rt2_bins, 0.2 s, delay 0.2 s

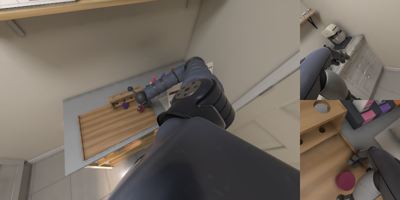R 370 -337 50, 18 30 -94, -3 -95 -31, 68, tips 15 6 124, 24 88 126, 6 88 126, -10 40 64, -22 40 58. L 429 419 391, 32 11 -94, -88 -32 -34, 96, tips 15 12 123, 21 -106 124, 4 -106 125, -13 -107 122, -28 -104 102. Base. Head -54 55. Camera 93 -58 706, 34 -46 -82, -81 -59 0

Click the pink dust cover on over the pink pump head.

0 128 128 137 124 130 145 75 128 128 128 128 128 128 128 128 128 128 128 128 128 127 129 128 128 128 128 128 128 0 128 128 128 128 128 128 128 128 128 128 128 128 128 128 128 128 128 128 128 128
